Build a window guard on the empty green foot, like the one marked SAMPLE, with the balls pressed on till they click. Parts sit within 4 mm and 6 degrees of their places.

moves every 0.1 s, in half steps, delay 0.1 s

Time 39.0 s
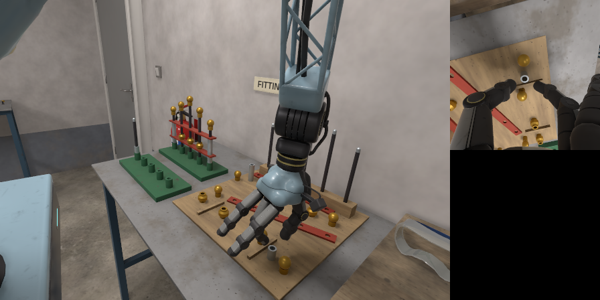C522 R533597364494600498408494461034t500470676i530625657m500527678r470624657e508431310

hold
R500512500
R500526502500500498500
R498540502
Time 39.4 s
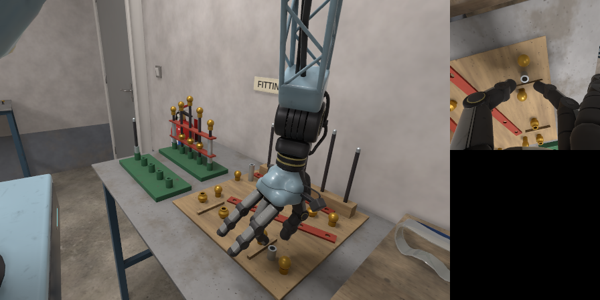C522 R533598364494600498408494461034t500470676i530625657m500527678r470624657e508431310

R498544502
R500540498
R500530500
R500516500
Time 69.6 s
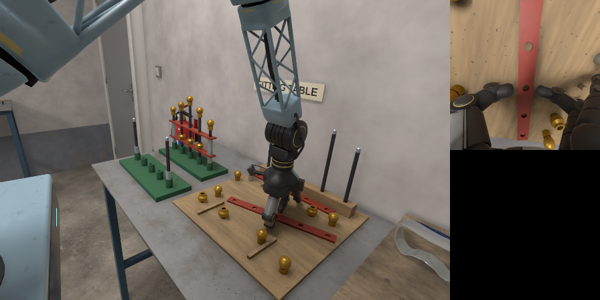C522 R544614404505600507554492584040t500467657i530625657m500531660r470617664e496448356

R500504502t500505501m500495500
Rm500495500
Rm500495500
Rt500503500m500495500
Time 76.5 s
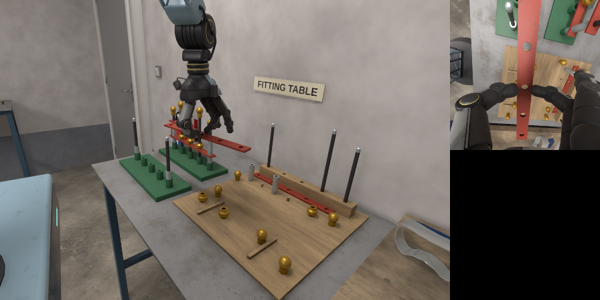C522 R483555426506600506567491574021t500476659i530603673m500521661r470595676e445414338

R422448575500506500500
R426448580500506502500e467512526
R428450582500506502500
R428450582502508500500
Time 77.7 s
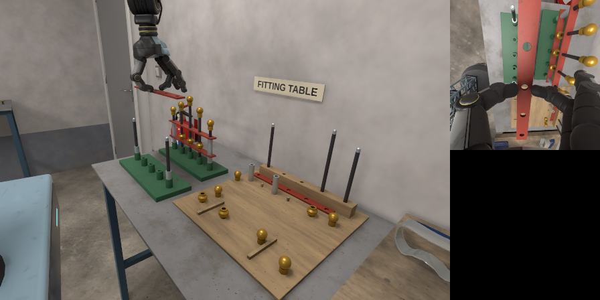C522 R438533474507600505577492564021t500476659i530603673m500521661r470595676e426427359

R498612502502502500500
R500608498
R500586496
R502558496
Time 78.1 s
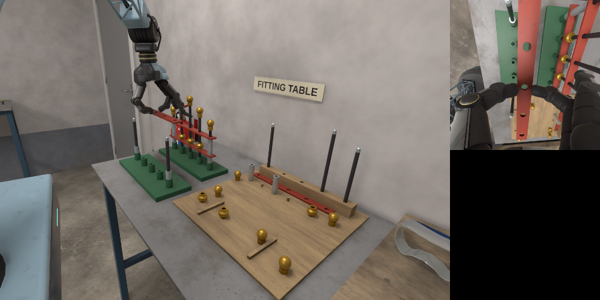C522 R437554476507600505577491563021t500476659i530603673m500521661r470595676e425434367

R504526496
hold
R500496500
hold
hold
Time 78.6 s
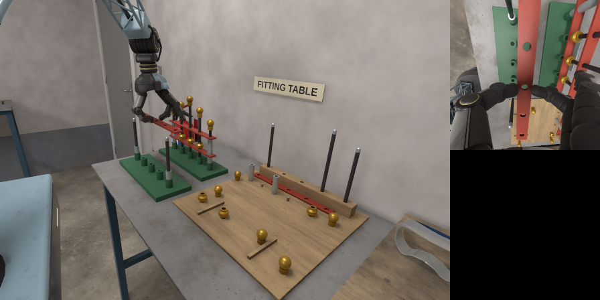C522 R437560476507600506577491563021t500476659i530603673m500521661r470595676e425436370

R500496498
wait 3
R489500491498500502500
R478502482496500504500e491496495
R471504475496498504500
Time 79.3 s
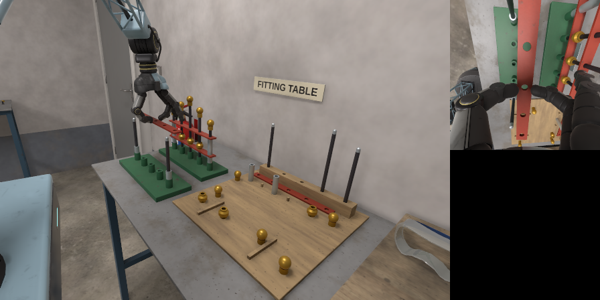C522 R435561474505600505577493563021t500476659i530603673m500521661r470595676e424436370

R473502477498498504500
R482508482498500502500
R491514489498500502500
R493518495
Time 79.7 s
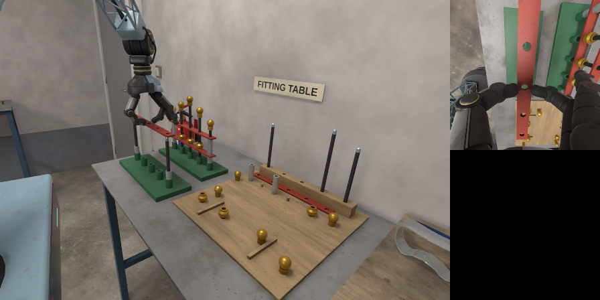C522 R431563471504600503577495564021t500476659i530603673m500521661r470595676e423435369

R498514498
hold
R502500498
hold
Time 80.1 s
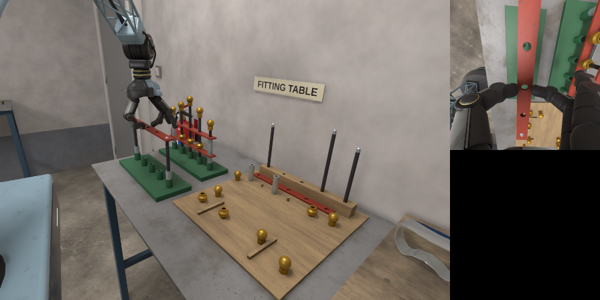C522 R431565470503600503577495564021t500476659i530603673m500521661r470595676e423436369

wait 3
R500516500
R500536500
R500552500500502500500
R500554500
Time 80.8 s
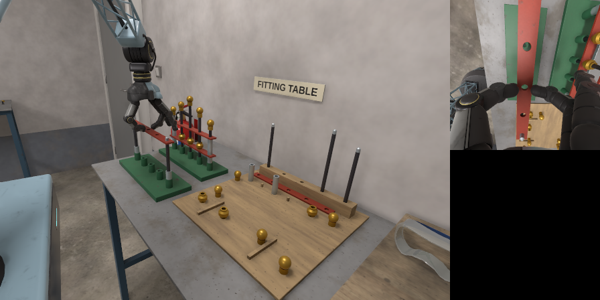C522 R431570471503600503577495564021t500476659i530603673m500521661r470595676e423439372

R500556498
R500556500
R500554500
R500552500
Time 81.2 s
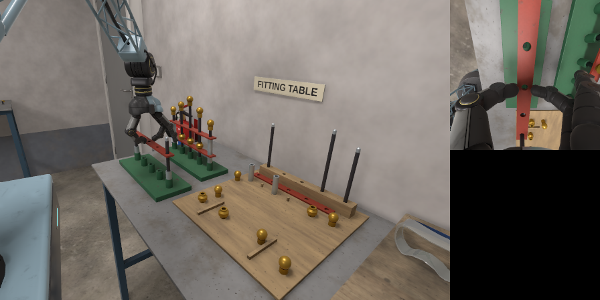C522 R431581471503600503577495563021t500476659i530603673m500521661r470595676e423443376

R498548498
R498542498
R498530500
R500520498
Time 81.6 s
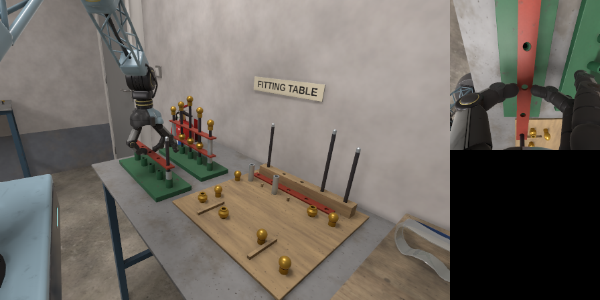C522 R430592471503600503577495563021t500476659i530603673m500521661r470595676e422448380

hold
R500500498
hold
hold
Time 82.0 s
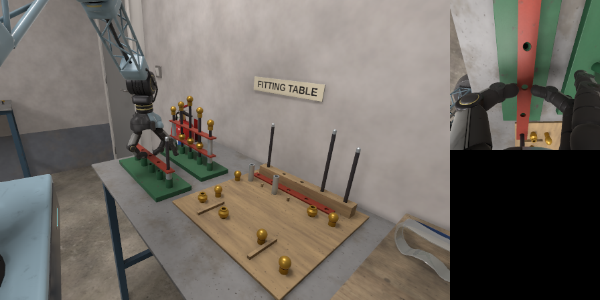C522 R430595471503600503577495563021t500476659i530603673m500521661r470595676e422449381

R500502500t500509495m500487494
Rt500499500m500499500
Rm500501500
Rt500499500
R500500498t500498500m500502500
Ri500501499m500502500r500502499
Rt500495500i500503498m500506500r500504498
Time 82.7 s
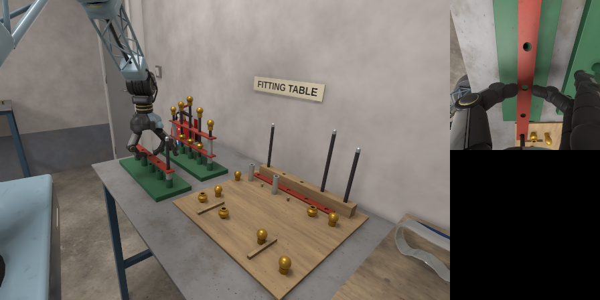C522 R430595471503600503577495563025t500475659i530603673m500523661r470595675e422449381

Rt500493499i500512492m500508499r500516492
Rt500493499i500514490m500508499r500520489
Ri500513491m500504499r500516490
Ri500511491r500513490
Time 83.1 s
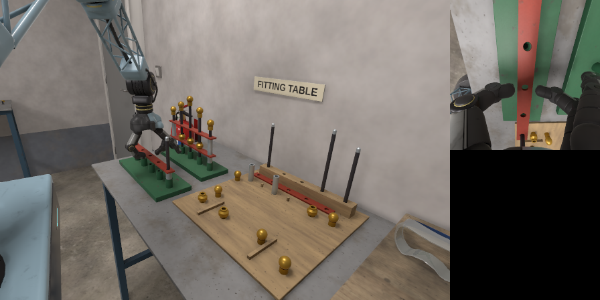C522 R430595471503600503577495563039t500468658i530615665m500530660r470613667e422449381

Rr500509492
Ri500505496r500507494
hold
hold
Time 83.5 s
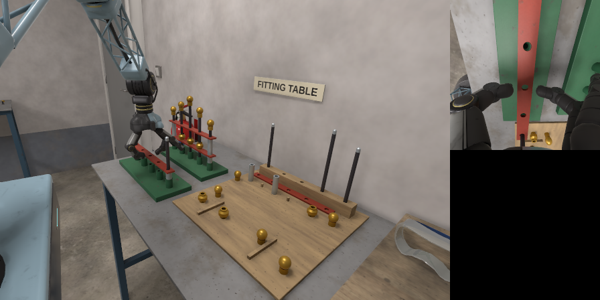C522 R430595471503600503577495563041t500467658i530625657m500531660r470624657e422449381

hold
R502482500
R502460498
R504436496
R505426493
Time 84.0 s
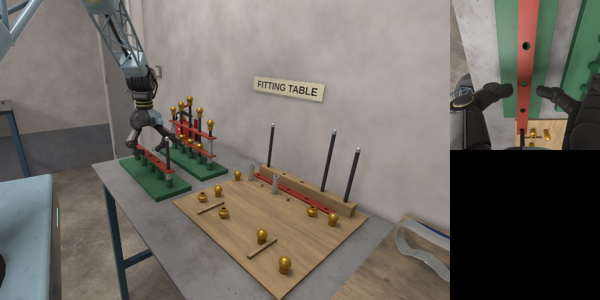C522 R431590471503600503577495563041t500467658i530625657m500531660r470624657e422448380

R506436495
R506454497
R502476498
hold
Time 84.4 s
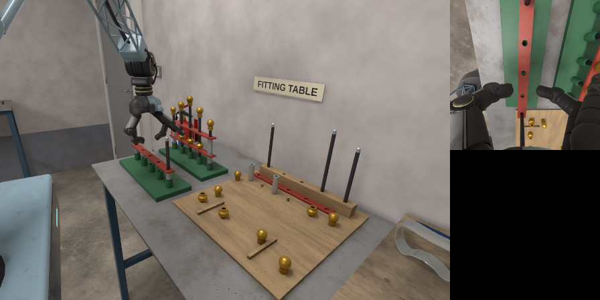C522 R431578470503600504577495563041t500467658i530625657m500531660r470624657e423441374

hold
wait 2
Rt500498503m500503502
Rt500487512m500515512
Rt500467520m500536519
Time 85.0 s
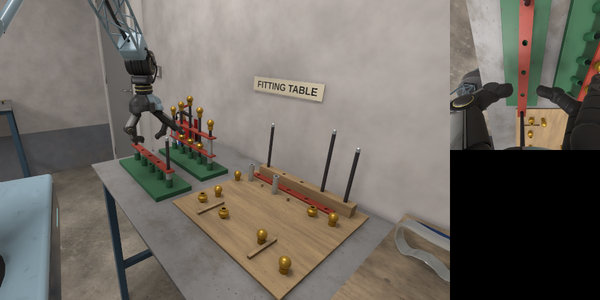C522 R431578470503600503577495563044t500465659i530625657m500533662r470624657e423441374

Rt500450515m500544515
Rt500456506m500537506
Rm500525499
Rt500488497m500512498
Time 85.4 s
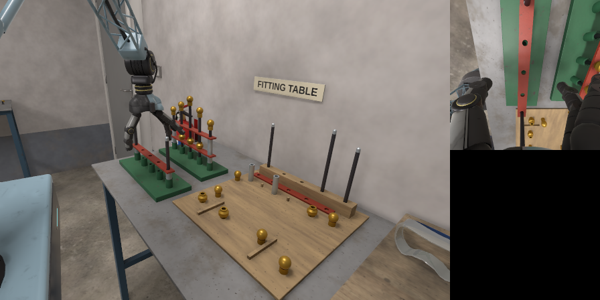C522 R431578470503600503577495563145t500415678i530625657m500583680r470624657e423441374

hold
hold
Rt500502500m500497500
Rt500506500m500493500
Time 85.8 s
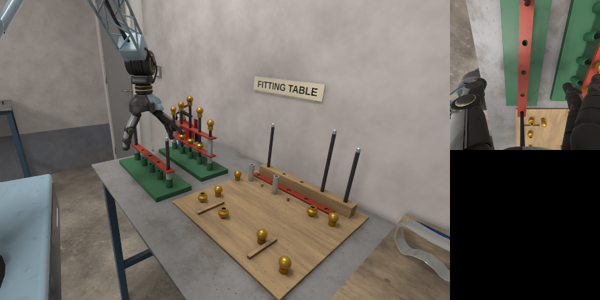C522 R431578470503600503577495563152t500409676i530625657m500590678r470624657e423441374

Rt500509500m500490500
Rt500510500m500490500
Rt500510500m500490500
Rt500508500m500490500
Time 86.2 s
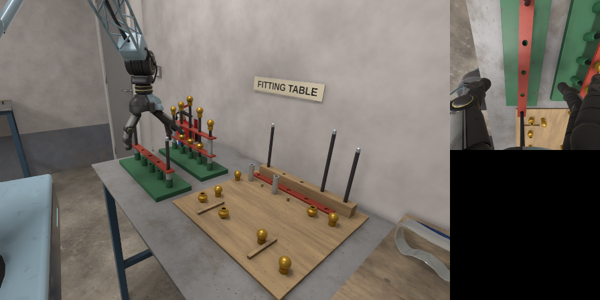C522 R431578470503600503577495563135t500419676i530625657m500577678r470624657e423441374

Rt500506500m500490500
Rt500506500m500489500
Rt500507500m500489500
Rt500508500m500489500
